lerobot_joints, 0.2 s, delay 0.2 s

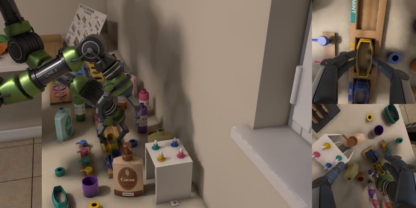R joints 11 -7 126 -11 -81 -163, 448 -310 251, 0 1 -100, -87 49 1, 92, tips 0 -55 146, 12 54 147, -12 54 147. L joints -49 17 62 -38 -65 -124, 451 -97 46, -5 21 -98, 100 -2 -6, 35, tips 0 27 145, 12 -25 147, -12 -25 146. Torso joints 837. Base. Camera 281 -1305 812, 25 86 -45, 96 -27 0
{"right_j1.pos": 10.6, "right_j2.pos": -7.0, "right_j3.pos": 126.3, "right_j4.pos": -11.3, "right_j5.pos": -81.0, "right_j6.pos": -163.3, "right_grip.pos": 73, "right_thumb_x.pos": 0.0, "right_thumb_y.pos": -55.3, "right_thumb_z.pos": 145.7, "right_index_x.pos": 11.5, "right_index_y.pos": 54.0, "right_index_z.pos": 146.9, "right_middle_x.pos": -11.5, "right_middle_y.pos": 53.8, "right_middle_z.pos": 146.8, "left_j1.pos": -49.4, "left_j2.pos": 17.2, "left_j3.pos": 61.6, "left_j4.pos": -37.6, "left_j5.pos": -64.6, "left_j6.pos": -124.0, "left_grip.pos": 28, "left_thumb_x.pos": 0.0, "left_thumb_y.pos": 27.2, "left_thumb_z.pos": 145.0, "left_index_x.pos": 11.5, "left_index_y.pos": -25.4, "left_index_z.pos": 146.9, "left_middle_x.pos": -11.5, "left_middle_y.pos": -25.2, "left_middle_z.pos": 146.0, "t1.pos": 836.6, "forward.pos": 0.0, "left.pos": 0.0, "turn_left.pos": 0.0}

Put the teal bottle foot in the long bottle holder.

{"right_j1.pos": 9.4, "right_j2.pos": -17.6, "right_j3.pos": 131.0, "right_j4.pos": -27.0, "right_j5.pos": -83.2, "right_j6.pos": -149.1, "right_grip.pos": 85, "right_thumb_x.pos": 0.0, "right_thumb_y.pos": -62.7, "right_thumb_z.pos": 145.5, "right_index_x.pos": 11.5, "right_index_y.pos": 62.0, "right_index_z.pos": 146.4, "right_middle_x.pos": -11.5, "right_middle_y.pos": 61.8, "right_middle_z.pos": 146.6, "left_j1.pos": -46.6, "left_j2.pos": 15.2, "left_j3.pos": 73.9, "left_j4.pos": -35.3, "left_j5.pos": -72.2, "left_j6.pos": -129.1, "left_grip.pos": 42, "left_thumb_x.pos": 0.0, "left_thumb_y.pos": 35.0, "left_thumb_z.pos": 145.5, "left_index_x.pos": 11.5, "left_index_y.pos": -34.8, "left_index_z.pos": 146.9, "left_middle_x.pos": -11.5, "left_middle_y.pos": -34.3, "left_middle_z.pos": 146.4, "t1.pos": 836.7, "forward.pos": 0.2, "left.pos": -0.1, "turn_left.pos": 0.0}
